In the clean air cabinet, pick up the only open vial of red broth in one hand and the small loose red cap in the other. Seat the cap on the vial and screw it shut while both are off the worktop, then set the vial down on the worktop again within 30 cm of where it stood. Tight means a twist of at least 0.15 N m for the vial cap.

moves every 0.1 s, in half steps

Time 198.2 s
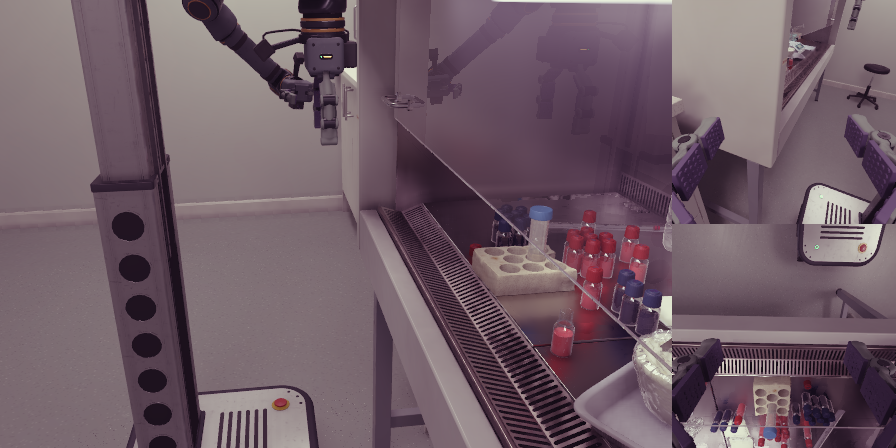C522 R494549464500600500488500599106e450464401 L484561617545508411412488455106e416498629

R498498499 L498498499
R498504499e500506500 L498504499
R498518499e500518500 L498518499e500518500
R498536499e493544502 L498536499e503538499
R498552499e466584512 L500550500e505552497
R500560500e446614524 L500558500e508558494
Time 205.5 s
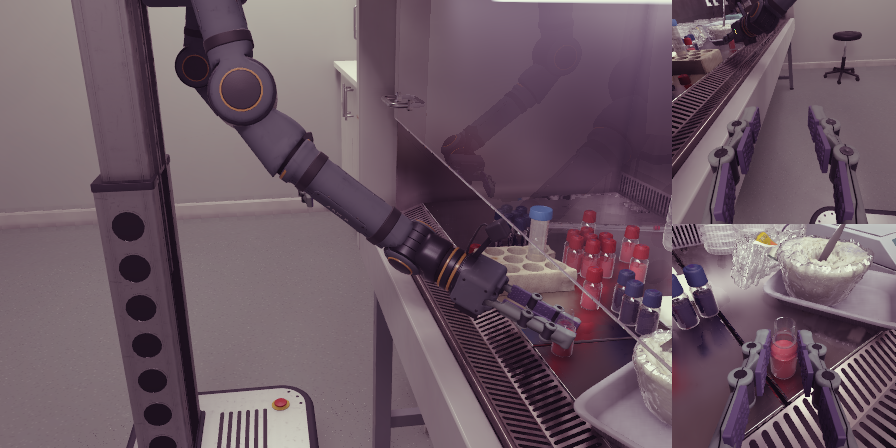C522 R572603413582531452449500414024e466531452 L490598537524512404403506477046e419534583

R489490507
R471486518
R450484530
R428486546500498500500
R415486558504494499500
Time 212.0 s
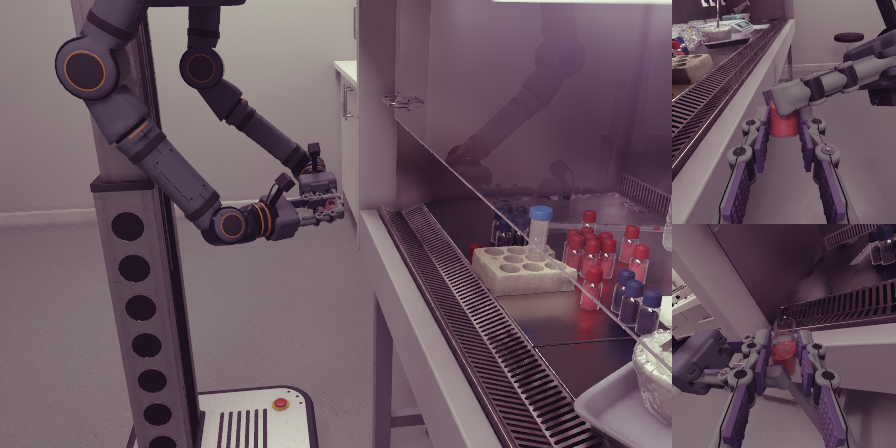C522 R494595514579507560551547428024e406522473 L494600520523512403403506477025e425534572

hold
hold
hold
hold
R493498496
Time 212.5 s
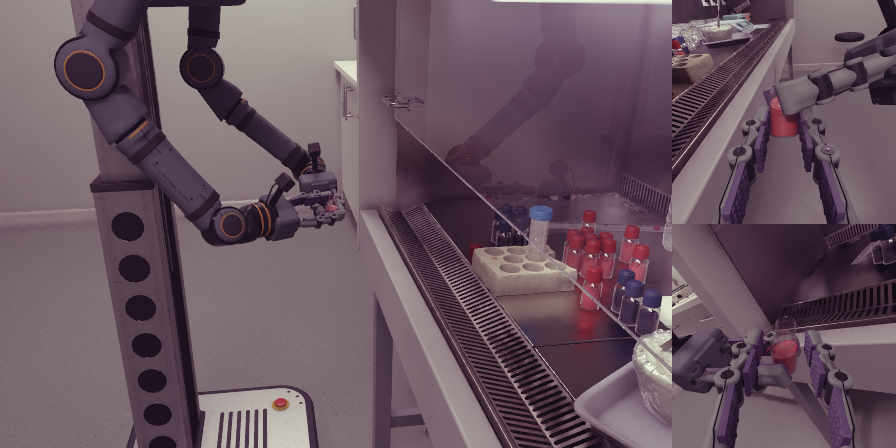C522 R494595514579507561551547428039e406522473 L494600520524512404403506477025e425534572

R485496489
R471492473
R458488456
R461488441494502500500
R480494426487502502500
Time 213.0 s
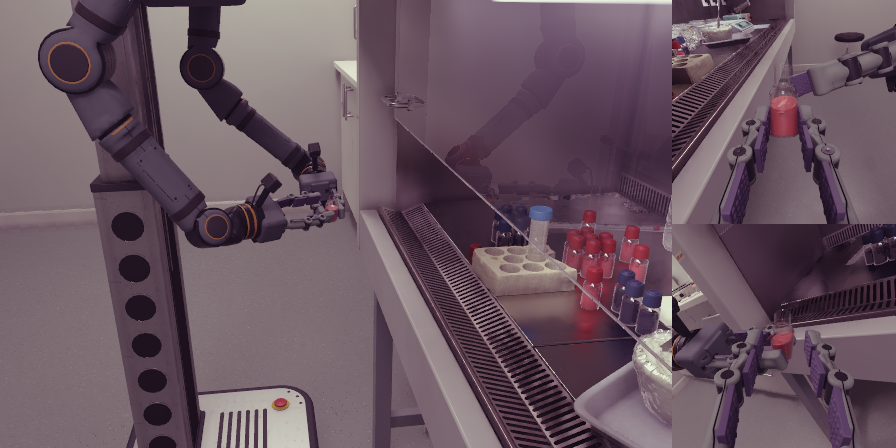C522 R487594507579508561551546428039e402519467 L494600520524512404403506477025e425534572

R516500419478502503500
R554508419471502505500
R586514432466504508500
R610518448463504509500
R624520463461504508500
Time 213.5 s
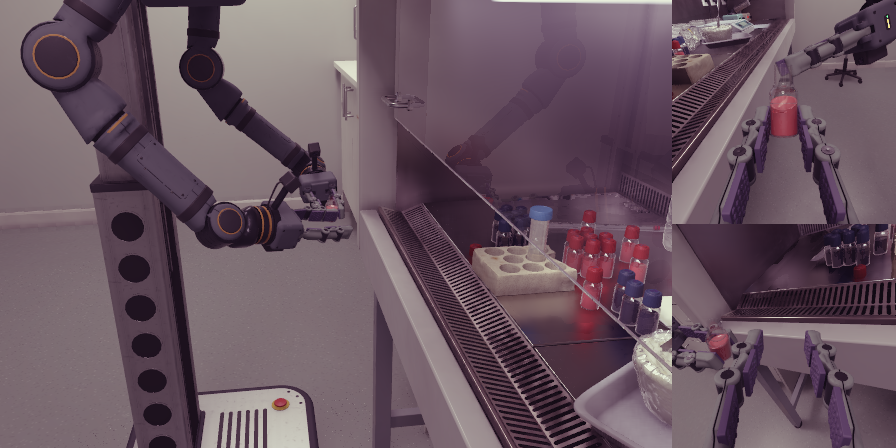C522 R499596490579524557549532419039e405518454 L494600519524512404403506477025e425534572

R630520471461504508500
R633520475461504508500 L499498502
R633520475460504508500
R630518476462506506500
R620516481468508506500
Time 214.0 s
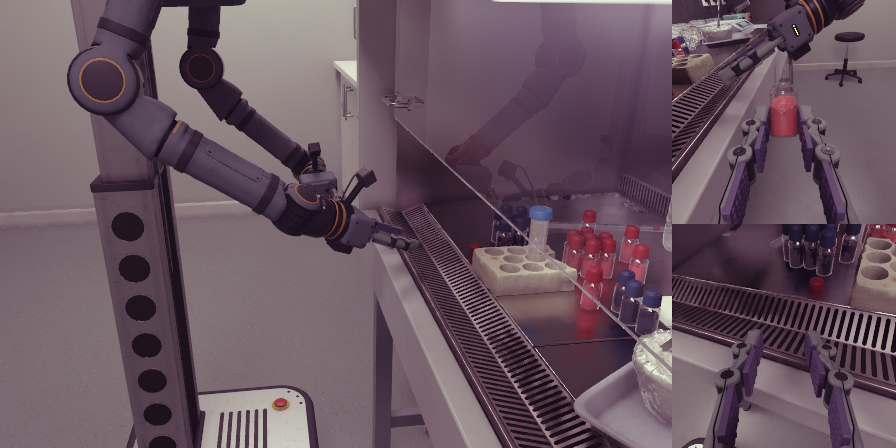C522 R529601485578544545546509412039e420527453 L494600520524512404403506477025e425534572

R606514493477510505500
R589512506486510504500
R568510512493510502500
R546508513497508501500
R527504509498506499500
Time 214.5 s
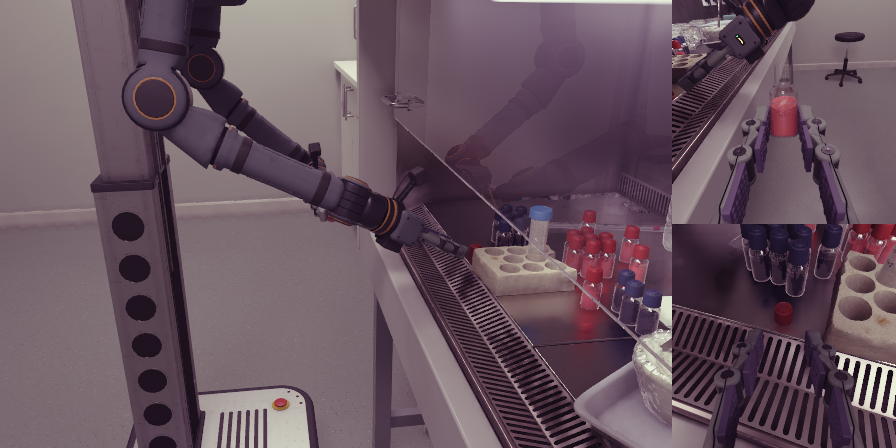C522 R549604485579550535540500408039e434533460 L494600520524512404403505477025e425534572

hold
hold
hold
hold
hold
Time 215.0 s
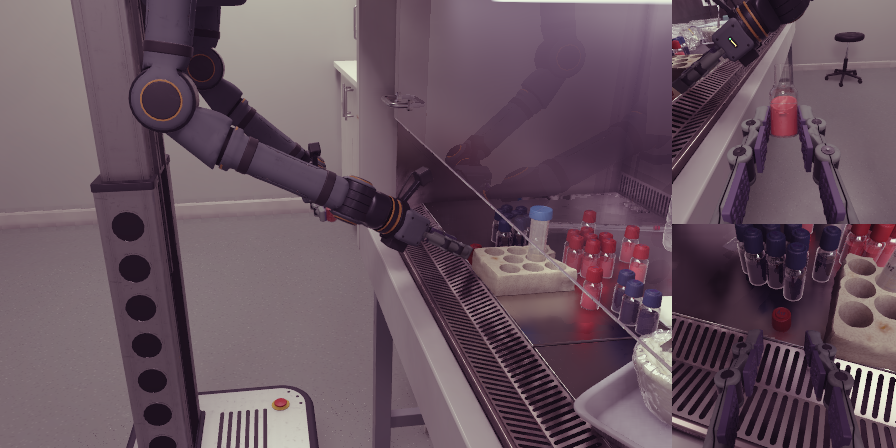C522 R550604486580550533539500408039e435533461 L494600520524512404403506477025e425534572

hold
hold
hold
R505498504
R512498508500500500497
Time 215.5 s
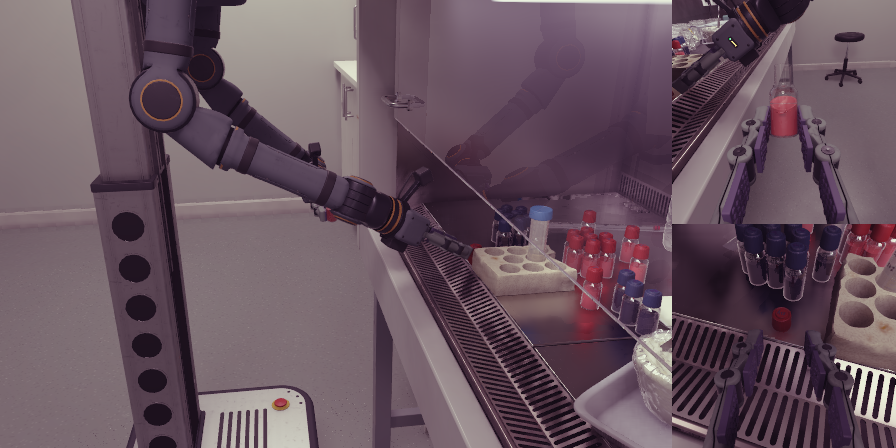C522 R550604486580550533539500408039e436533461 L494600520524512404403506477025e425534572

R526498517
R533500521
R537504523
R534508518
R523508512
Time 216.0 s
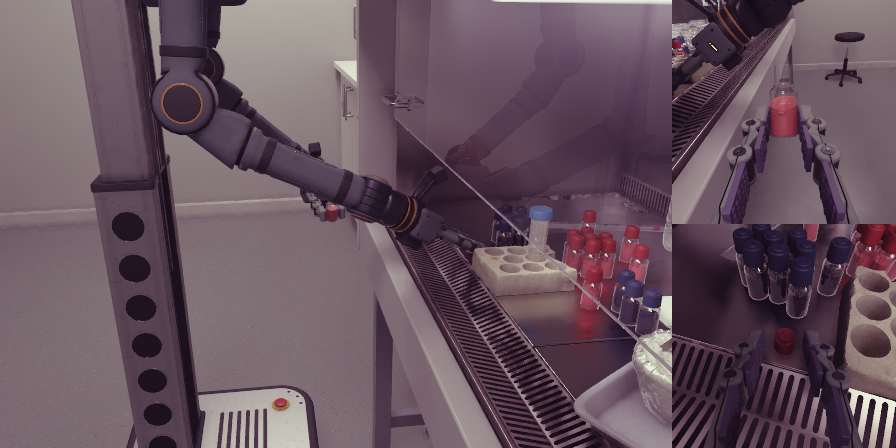C522 R558605490580550533539500408036e442535465 L494600520524512404403505477025e425534572

R515508507500500500476
hold
hold
hold
hold
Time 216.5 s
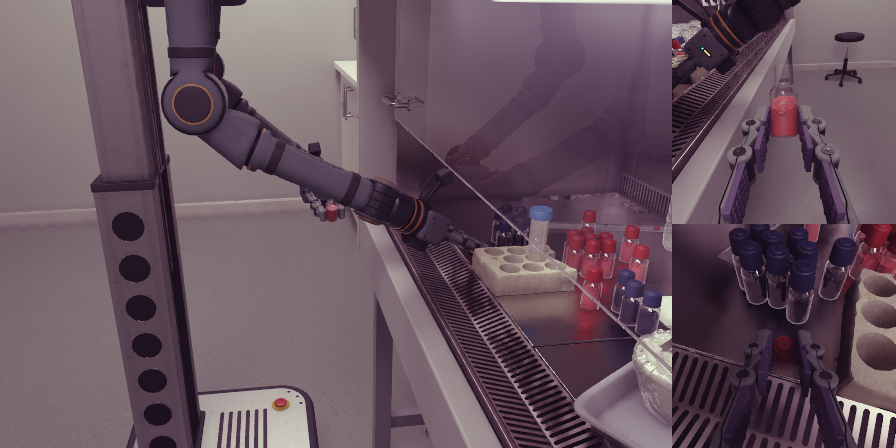C522 R560606491580550533539500408021e445535466 L494600520524512404403506477025e425534572

R496494501
R489490496
R472484491
R449480483
R422478482504494501500
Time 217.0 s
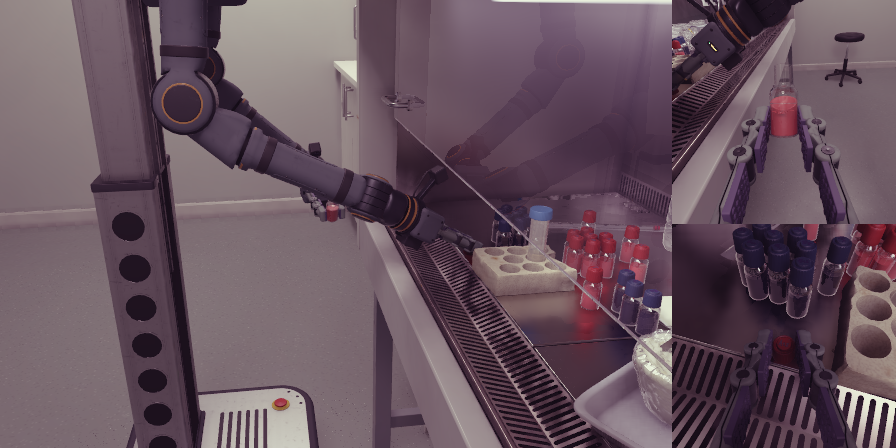C522 R555604489580550533539500408021e440535464 L495600520524512404403505477025e425534572

R401476486510484501500
R384468499520470503500
R376458512528458503500
R372446518535448501500
R368440522540446501500
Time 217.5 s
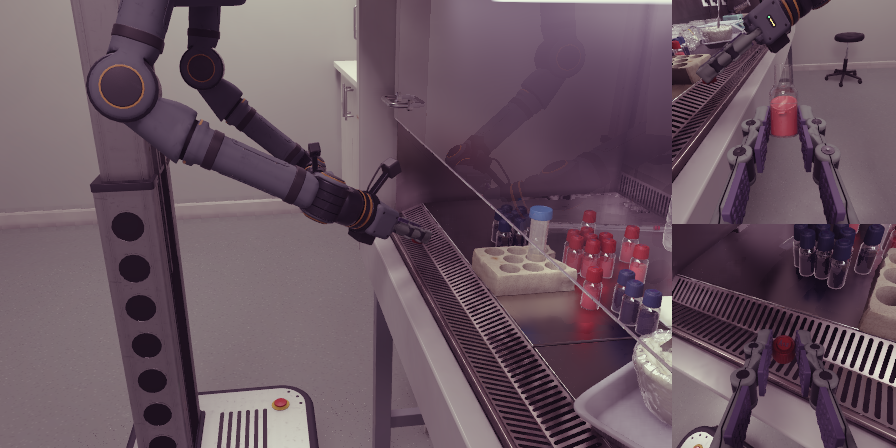C522 R533598488570547553555512417021e424527450 L494600520524512404403506477025e425534572

R368436522542446495500
R370436522543452491500
R374442530544460487500
R381452541543468485500
R407468551534478486500
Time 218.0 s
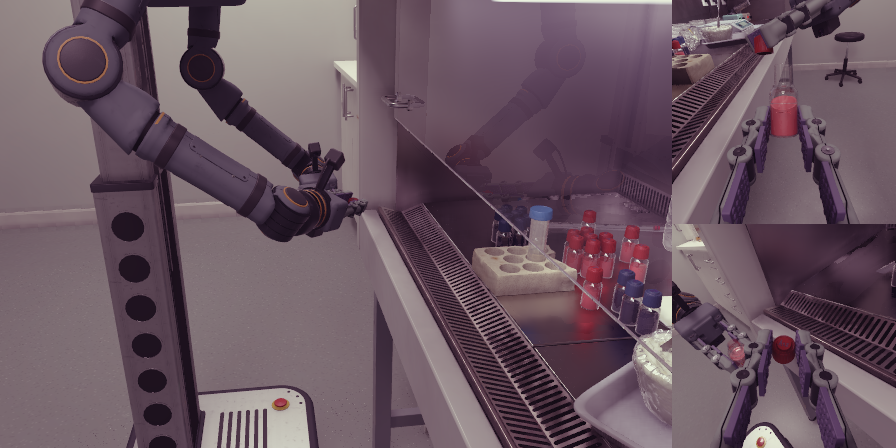C522 R504586494546523586580530449021e416519440 L494600520524512404403506477025e425534572

R439482558523486489500
R473494554513492494500
R496502545
R505506529
R505506516
